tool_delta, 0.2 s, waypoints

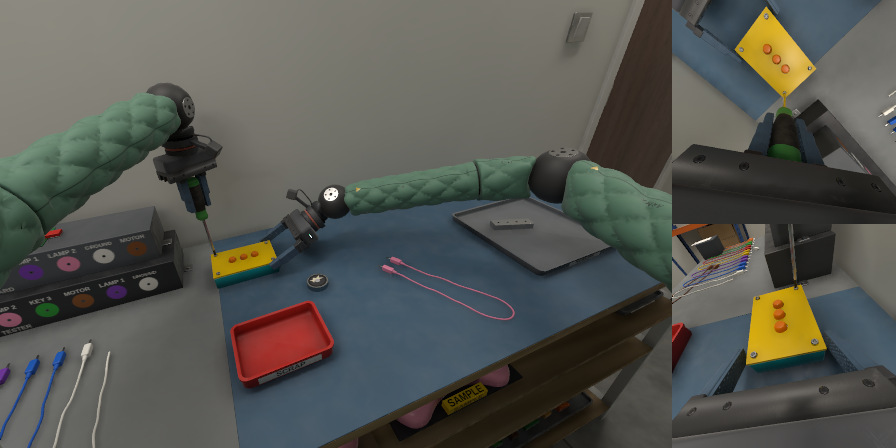R -185 454 643, -81 47 -35, -39 1 92, 108. L -325 307 632, 0 100 1, -57 0 -82, 29. Base. Camera 487, -2 51 86, 100 4 0

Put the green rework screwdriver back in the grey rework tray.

R500499500500500500502 L501500480500500500481
